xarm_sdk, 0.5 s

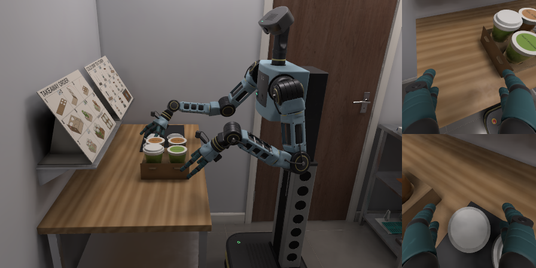R 663 -184 70, 58 41 -71, 58 -82 0, 112, tips 18 -66 131, 19 66 131, -19 66 131, -19 -66 131. L 449 292 150, 67 -24 -71, -34 -94 0, 112, tips 19 66 131, 19 -66 131, -19 -66 131, -19 66 131. Base. Camera 488 1390 717, -6 -93 -37, -100 6 2
right.set_servo_cartesian([663.1, -184.5, 69.6, 180.0, -45.0, 35.4])
right.set_gripper_position(850)
right.move_thumb(18.5, -65.9, 131.1)
right.move_index(18.6, 65.8, 131.0)
right.move_middle(-18.6, 66.2, 131.1)
right.move_ring(-18.6, -65.9, 131.1)
left.set_servo_cartesian([449.2, 292.2, 149.7, -179.8, -45.0, -20.1])
left.set_gripper_position(850)
left.move_thumb(18.7, 66.0, 131.2)
left.move_index(18.6, -66.3, 131.1)
left.move_middle(-18.6, -66.3, 131.2)
left.move_ring(-18.6, 66.1, 131.2)
base.move(0.0, 0.0, 0.0)

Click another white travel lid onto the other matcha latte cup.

right.set_servo_cartesian([662.6, -183.4, 66.9, 179.8, -44.9, 35.4])
right.move_index(18.6, 65.7, 131.1)
right.move_middle(-18.6, 65.3, 131.4)
right.move_ring(-18.6, -65.7, 130.9)
left.set_servo_cartesian([449.1, 292.0, 149.7, -179.8, -45.0, -20.1])
left.move_thumb(18.6, 65.9, 131.5)
left.move_index(18.6, -66.4, 130.8)
left.move_middle(-18.6, -66.1, 130.7)
left.move_ring(-18.6, 66.0, 130.6)
base.move(0.0, -0.1, 0.0)
